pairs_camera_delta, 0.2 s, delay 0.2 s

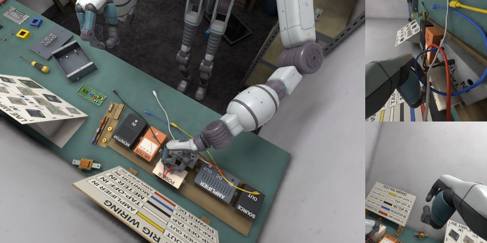R -221 -208 507, 2 88 47, -34 45 -83, 5, tips 24 40 133, 26 77 135, 9 54 93. L -55 194 728, -37 89 26, 90 41 -12, 1, tips 24 -39 135, 28 -65 136, 9 -56 79. Base. Camera 1650, 3 -33 -94

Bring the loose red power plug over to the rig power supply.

R: position x=+0 y=+0 z=+0 grip=+1 thumb thumb_x=+0 thumb_y=+0 thumb_z=+0 index index_x=+0 index_y=+1 index_z=+0 middle middle_x=+0 middle_y=+0 middle_z=-1 | L: position x=+6 y=-3 z=+2 rotation rx=-6.4 ry=-8.8 rz=+2.5 grip=-1 thumb thumb_x=+2 thumb_y=-17 thumb_z=-7 index index_x=+3 index_y=+14 index_z=-9 middle middle_x=+0 middle_y=+0 middle_z=+0 | base forward=+0 left=+0 turn_left=+0.0
